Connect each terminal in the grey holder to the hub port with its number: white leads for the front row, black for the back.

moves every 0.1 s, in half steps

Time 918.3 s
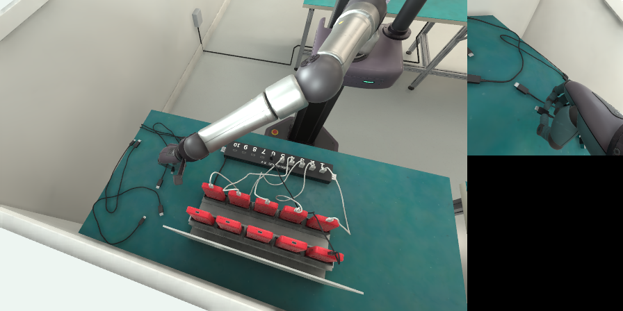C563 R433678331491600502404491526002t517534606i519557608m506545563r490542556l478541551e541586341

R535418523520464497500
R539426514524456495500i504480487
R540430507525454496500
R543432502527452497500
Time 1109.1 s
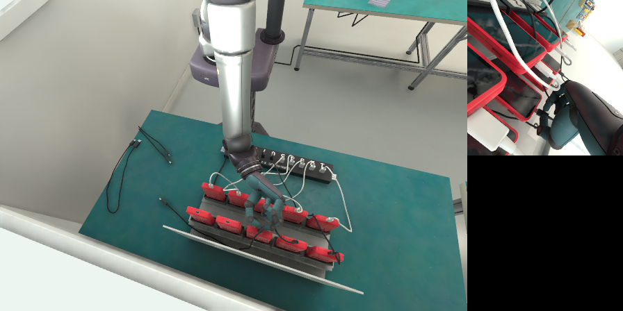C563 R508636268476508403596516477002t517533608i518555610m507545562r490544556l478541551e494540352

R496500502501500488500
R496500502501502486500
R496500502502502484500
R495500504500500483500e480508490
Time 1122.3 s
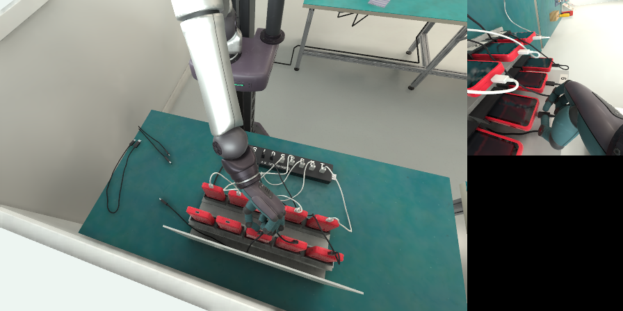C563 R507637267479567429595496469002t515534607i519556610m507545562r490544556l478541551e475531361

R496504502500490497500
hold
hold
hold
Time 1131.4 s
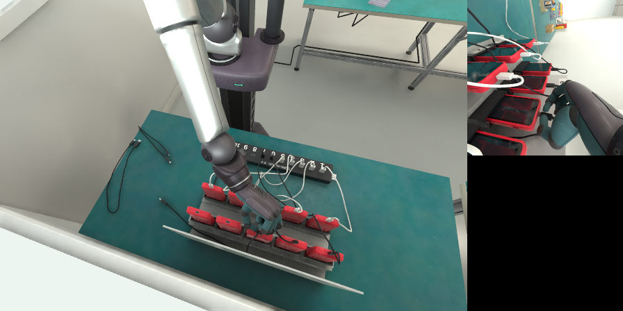C563 R507639267490568428597490477000t517534608i519553608m507545562r490544556l478541551e465534359

hold
Rt502515492i503488492
hold
hold
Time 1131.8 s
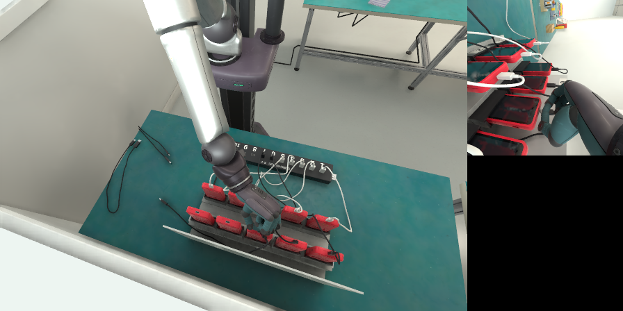C563 R507639266490568428597490477000t518540605i520549606m507545562r490544556l478541551e465534359

Rt502515491
Rt502515491
hold
Rt502515491
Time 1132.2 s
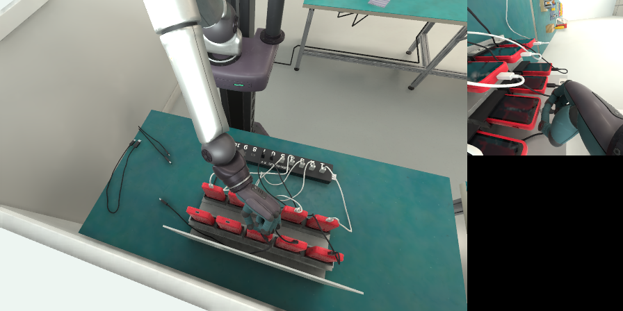C563 R507639266490568428597490478000t518540606i520549607m507545562r490544556l478541551e465534359

Rt501512493i502490494m500500499r499501498l500501499
Rt501507496i501495497m500501497l500501498
Rt500502498i500500499r500501498
Rt500500499i500501500m500500501r500500501l500500501
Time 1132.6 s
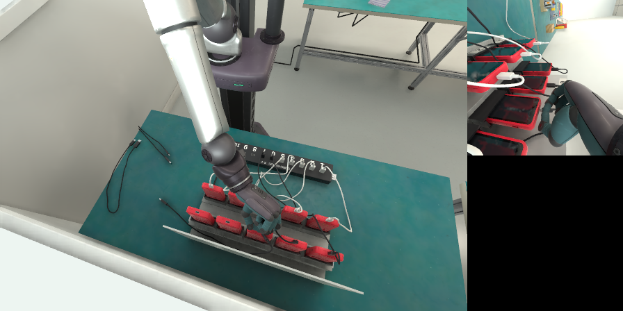C563 R507639266490568428597490478000t517540606i519550607m507546560r490544554l478542549e465534359

Rt500500499i500501500m500498505r500499503l501499503
Rm500498506r500498504l501498504
Rm500499505r500498504
Rt501502499i501498499m500500503r500499503l501499502
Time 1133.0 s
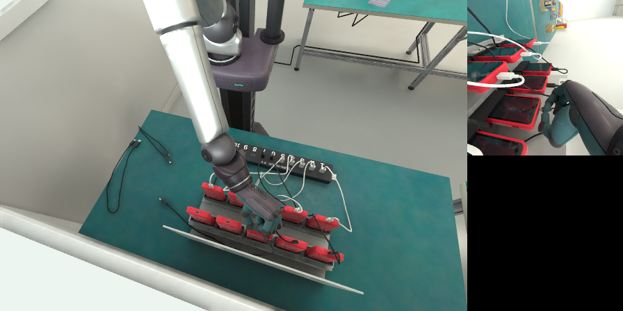C563 R507639266490568428597490478000t517539605i519551607m507544566r490542559l478540553e465534359

Rt502508495i502492495
Rt502512493i502489493m500500499r500500499l500501499
Rt501507496i502495497m500500497r500501497l500501498
Rt500502499i501500500
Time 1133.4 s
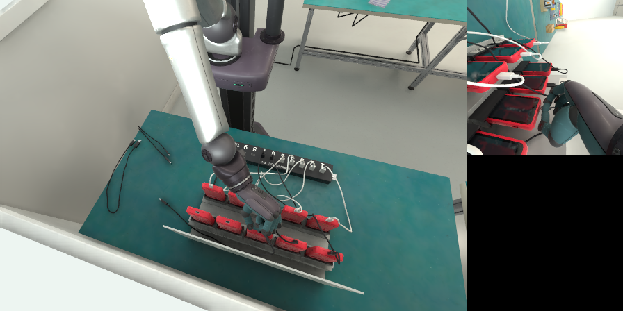C563 R507639266490568428597490478000t518540605i522549606m507544565r490542558l478541552e465534359

Rt500499500i499501501m500501497r500501498l500501498
Ri497502501m500500501r500500501l501500500
R499498504m500500502r500499502l501499502
R498496509t500501499i500499499m500499504r500499503
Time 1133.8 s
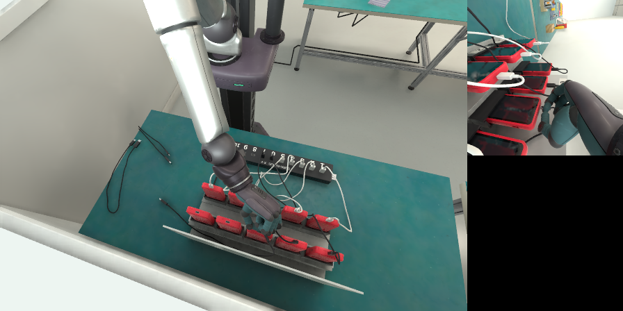C563 R507639266490568428597490477000t517538605i520552607m507544565r490542558l479541553e465534359

R498490513t501509495i501492495l500499502
R495484521t502515490i503486490m500500501r499500500
R494474525t503515490i503487490m500500499r500500499l500501500
R495464531t502507495i501495495m500500501r500499501l500500501
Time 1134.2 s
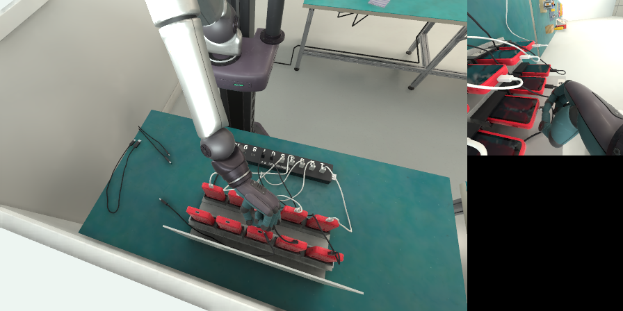C563 R507637269490568428597490478000t517540604i520550606m507544567r490542559l478541554e465533361

R496454529t501496500i500508501m500500502r500500502l500500503
R498452526t500488503i498515503m500498505r500497504l501498505
R499456519i499515503m500498505r500498504
R498468513t499493501i499508501m499500505
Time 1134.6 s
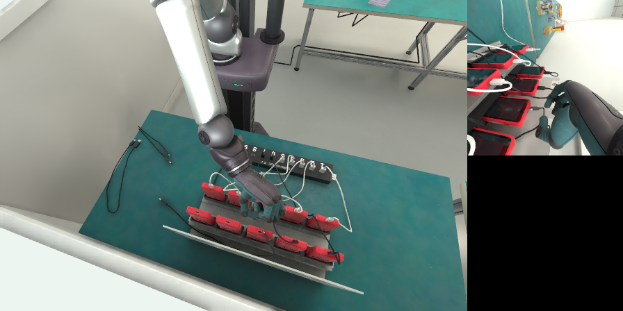C563 R507630272490568428597490477009t517529607i518564608m507542572r490539564l479539559e465528367

R498482509i500502500r500500502l500500501
Rt500501499r500501501
Ri500499500r500501501
Rr500501501
Ri500499500
R500496503500504497500i500499500
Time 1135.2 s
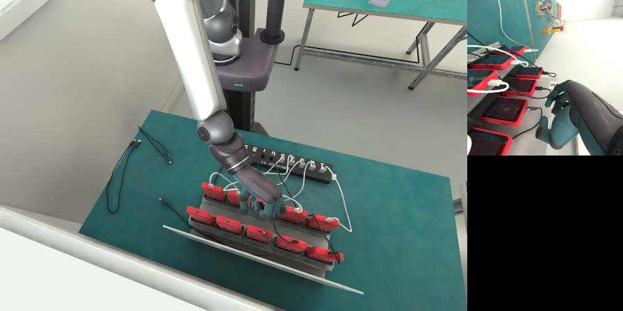C563 R507628273490568428597490478009t517530606i518564608m506543574r490540566l479539559e465527369

R504486508502514491500t501501501
R505478514503528485500i499499500
R507474515503538480500t500501500
R505476514502546477500
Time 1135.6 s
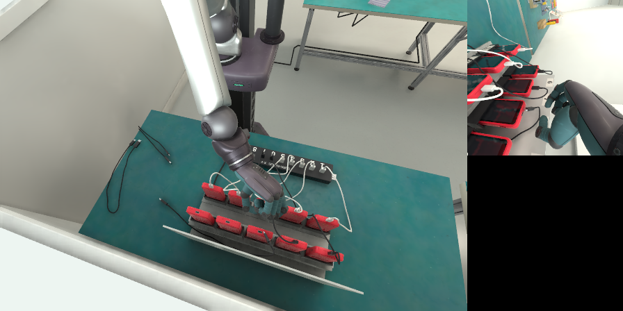C563 R507626274487570430593485467007t518531607i518564608m506543574r490540566l479539559e469524371

R504478511501548476500
R504480511499550477500
R503480510499550477500
R504482511497550478500
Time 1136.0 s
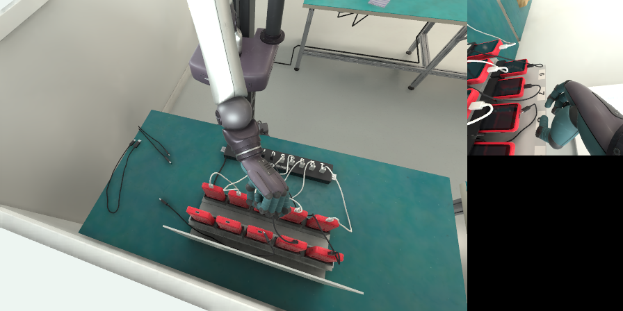C563 R508624276479572434580474445007t517531606i518564608m506543574r490540566l479539559e479522375

R504480508497550478500
R504482508495552479500
R505482506495552479500
R506482505494552481500
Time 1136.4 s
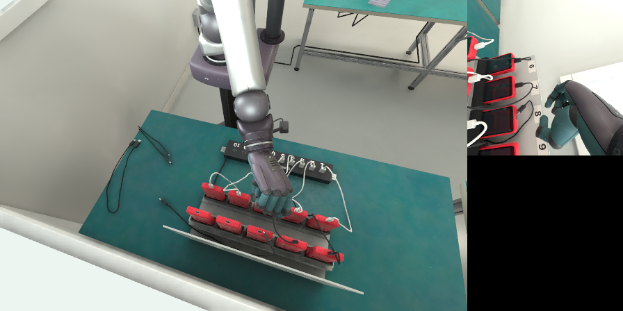C563 R509621276471574440559465428007t517531606i518564608m506543574r490540566l479539559e488520377

R508484503494552481500
R506484502493554482500
R507488500495554484500
R506488499493554485500
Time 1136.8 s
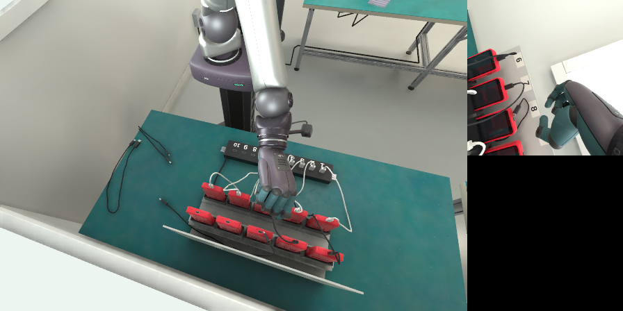C563 R510619276462576446534458416007t517531606i518564608m506543574r490540566l479539559e497521379

R508492496495554486500e539518484
R506494495497554488500
R508498493498554486500
R506500492499554487500
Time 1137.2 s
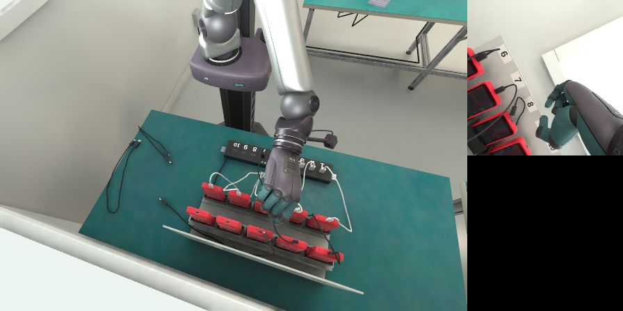C563 R511618275454577456507454411007t517531606i518564608m506543574r490540566l479539559e502524376

R506502489501554486500
R504504488502554487500
R502506487505554486500
R502506487506554485500
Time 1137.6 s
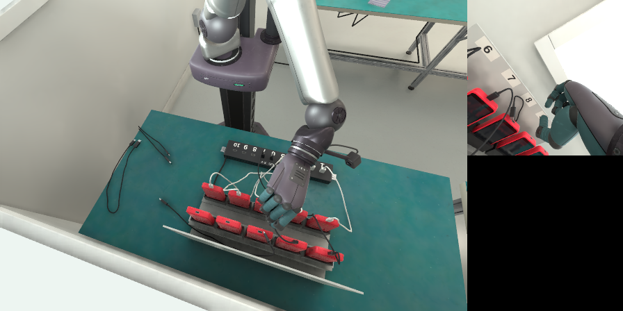C563 R511619274450581470478455413007t517531606i518564608m506543574r490540566l479539559e507528371

R502508487506554485500
R501508486506552482500
R501510486506552482500
R498510486505552479500
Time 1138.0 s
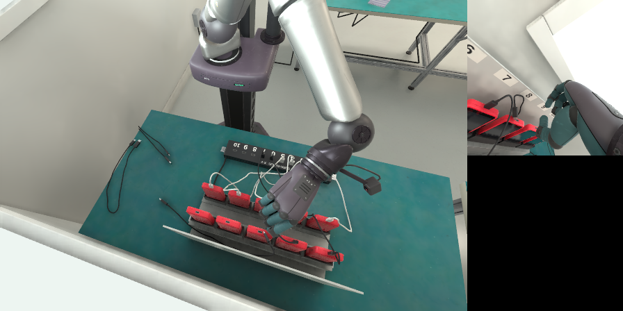C563 R512620272451586487451461422007t517531606i518564608m506543574r490540566l479539559e509535364

R498510486505550479500
R495510486505550479500
R495510486504550478500
R494510488504550478500
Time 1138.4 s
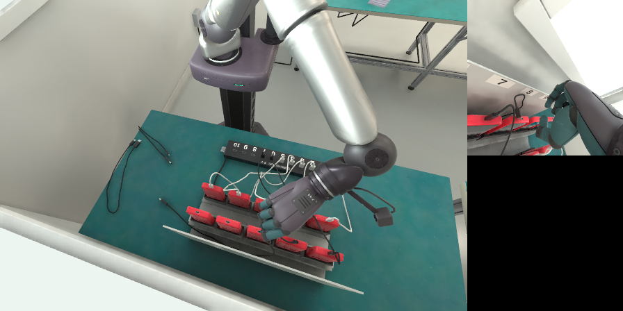C563 R512622270459591501429469437007t517531606i518564608m506543574r490540566l479539559e510542357

R494510488502550477500
R493512490501548476500
R493512490499548474500
R493514490497548473500
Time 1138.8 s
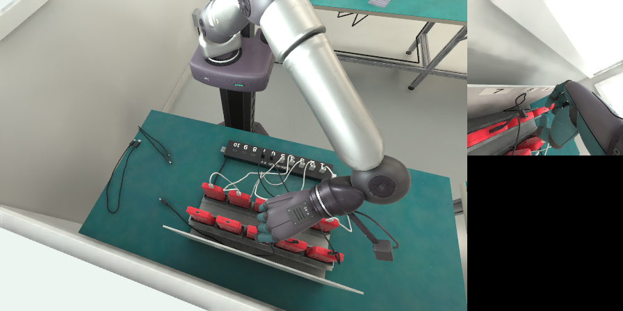C563 R512624268473596511412479458007t517531606i518564608m506543574r490540566l479539559e509549350

R489520487496546475500
R491522486497540478500
R491518488498528486500e498538476
hold
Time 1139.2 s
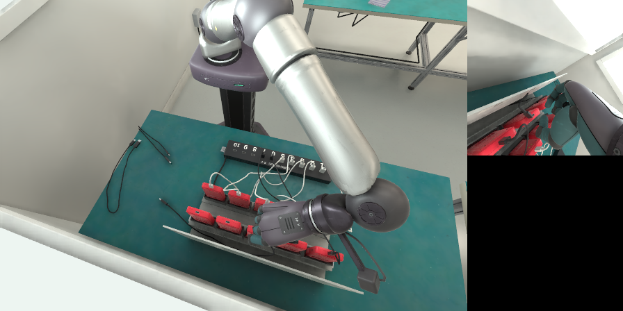C563 R511628266487598514403490478007t517531606i518564608m506543574r490540566l479539559e507555345

hold
hold
R498498503
hold
R498504503
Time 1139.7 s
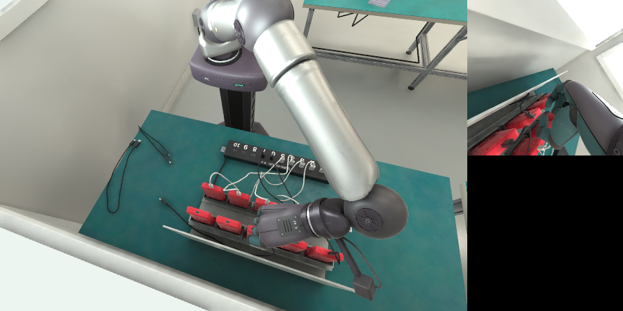C563 R511628265488598514402491481007t517531606i518564608m506543574r490540566l479539559e508556344

R497520500500494500500t501503499i501497498m500500499r500500499l500500499
R497536498503492500500t501500500i500499499m501500500r500500501l501500500
R498546496503490500500t501503499i501496499m500500499r500500499l500500499
R498548496t500506498i501494498m500500497r500500497l501500498
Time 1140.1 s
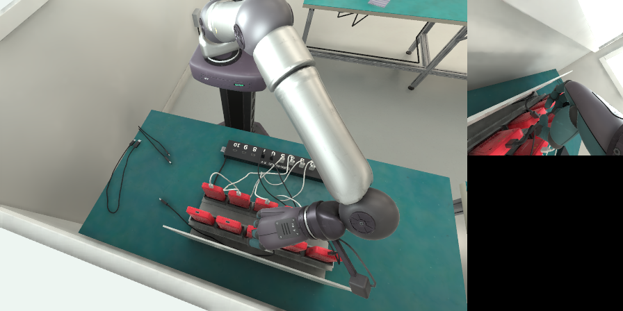C563 R511633265488598515403491478003t518533605i518561607m506543573r490540565l479539559e507558343

R498542499t499499501i499500501m500500499r500500499l500500499
R497536500t499498501i499503501m500500502r500500502l500500501
R498530503i499503502m500500502r500500502
R498526503m500501502
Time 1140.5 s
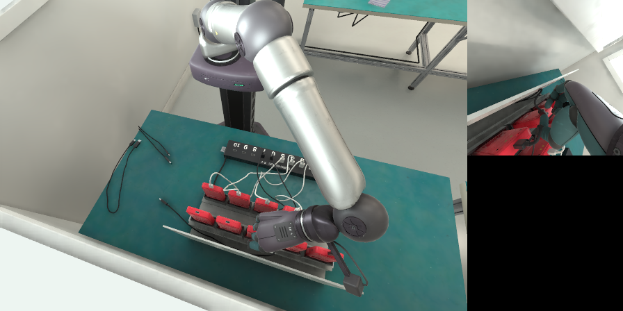C563 R511639264488598515403491476004t517533606i518562608m506543574r490540566l479539559e508560342

hold
R499508502500500500500
hold
hold
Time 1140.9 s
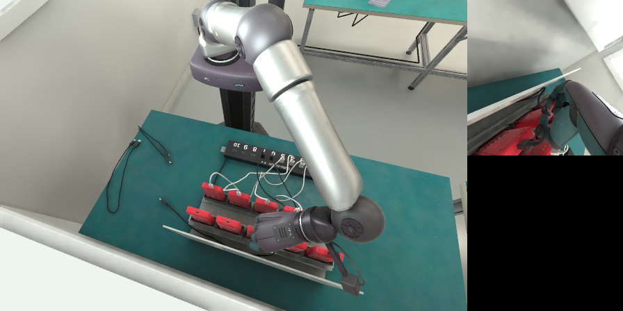C563 R511641264488598515403491477005t517533606i518562608m506544574r490540566l479539559e508561342

hold
Rt500504501i501494500
hold
Rt500504500i501494499
Ri500494500
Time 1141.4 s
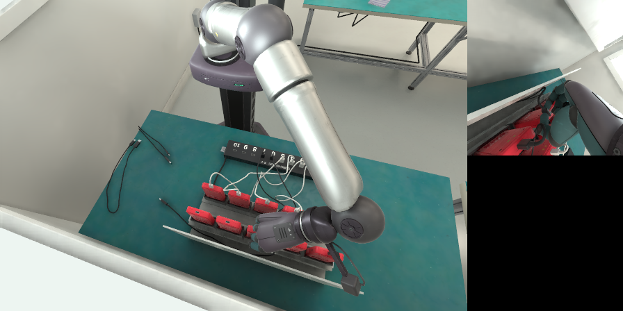C563 R511641264488598515403491476000t517536607i519556608m506544574r490540566l479539559e508562342

Rt500497499i500499499
Rt501501498i501496498m500500499
Rt501505497i501494496m500500497r500500497l501501498
Rt501508497i501493497
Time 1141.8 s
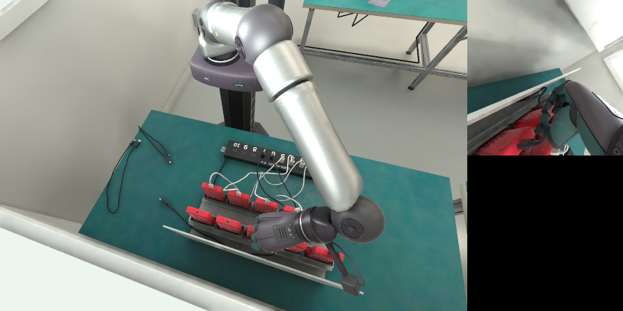C563 R511641264488598515403491476000t518536606i519554607m506544573r490540565l479539559e508562342

Rm500500497r500500497l501500497
Rm500500497r500500497l500500498
Ri501493496m500500497r500500497l500500498
Rm500500497r500500497l500500498
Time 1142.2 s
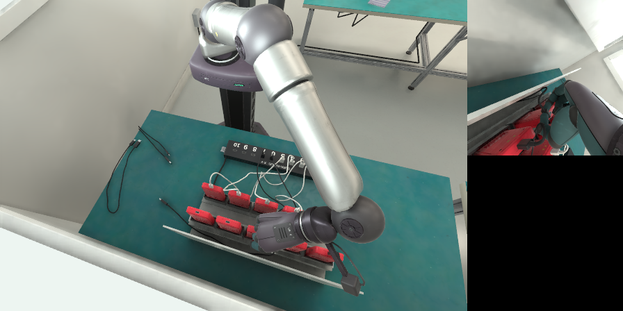C563 R511641264488598515403491476000t518536606i519553608m507544569r490540561l479540555e508562342

Rt500507496m500500497r500500497l500501498
hold
Rm500500497r500501498l500501498
R499494504498498499500t501510495i502491495m500500497l500501498
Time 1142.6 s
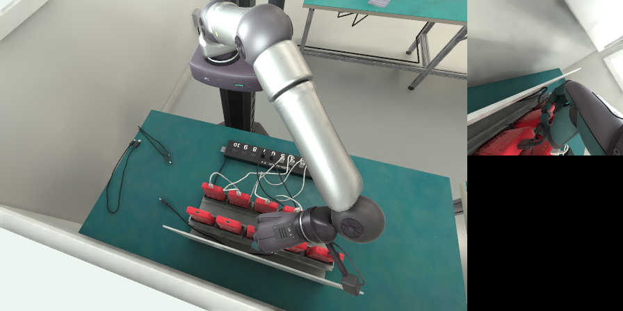C563 R511641264488598515403491476000t518536606i519553608m507544565r490540558l478541553e508562342

R498480509492492497500t502514492i503487491
R499468512485484497500m500501498r499501499l500501499
R498464516476476492500t501514492
R498468516470470490500r500501499e482406559
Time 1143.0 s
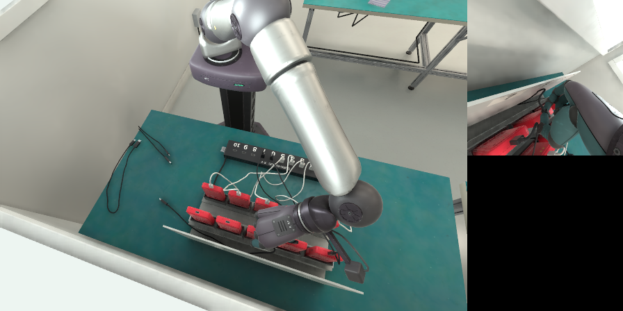C563 R511637265489599506405491469000t518536606i519553608m507545563r490541557l478542551e506554345

R497474515466466485500r500501499e478404563
R497476515465464484500e476412567
R495478516464464481500e471418566
R494480515465464480500e471428563
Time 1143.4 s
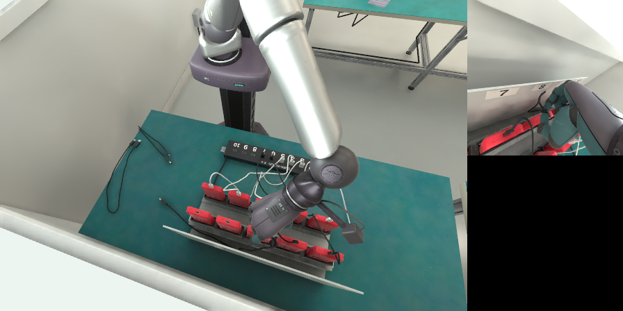C563 R511634266498599487412492454000t518536606i519553608m507545563r490542556l478542551e502540355

R494480515467464478500
R494482515467462478500
R494482515468462476500
R492484514469462475500
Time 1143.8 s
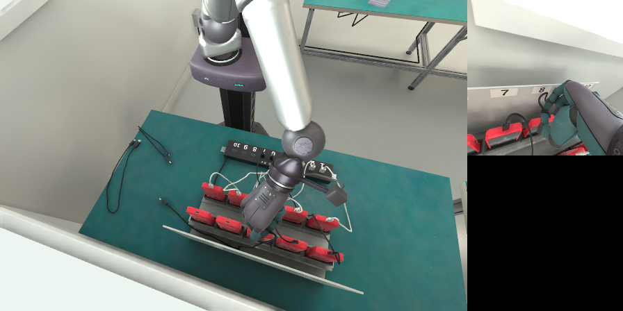C563 R510631267513595471421492439000t518536606i519553608m507545563r490542556l478542551e498531364

R492484511470464473500
R492488511473464473500
R493492512479468475500
R493498512485472477500e467488508
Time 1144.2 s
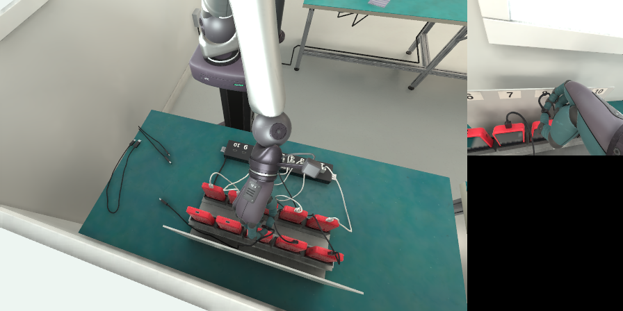C563 R510629267531587462433492427000t518536606i519553608m507545563r490542556l478542551e497526370

R493500512487474478500e426492493
R490502510485474477500e381500477
R491500506482472474500
R492502504481468471500
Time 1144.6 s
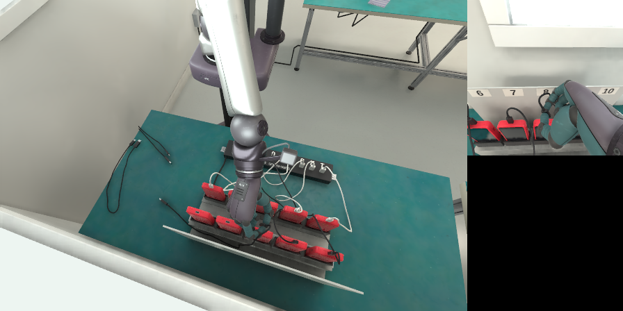C563 R509630269546580461442494419000t518536606i519553608m507545563r490542556l478542551e484526368

R494502501479466467500
R493504500479464465500
R492506497478462462500
R489508494480466463500
